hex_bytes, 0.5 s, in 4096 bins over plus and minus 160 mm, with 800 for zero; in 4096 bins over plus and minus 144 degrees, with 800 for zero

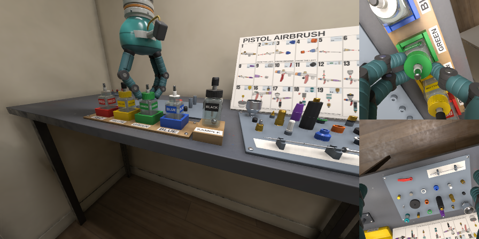R 245 -138 55, 0 100 0, -83 0 56, 126, tips 0 -75 146, 12 74 147, -12 74 147. L -83 41 306, 0 100 0, -77 0 -64, 24, tips 0 21 145, 12 -23 147, -12 -17 146. Base. Head 34 20. Camera 121, 0 35 94, 100 0 0

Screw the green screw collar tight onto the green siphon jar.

8008008008008008000008008008008008008008008008008037FF7B6800800800B3180086F80E80079180A80076780D800800800800800
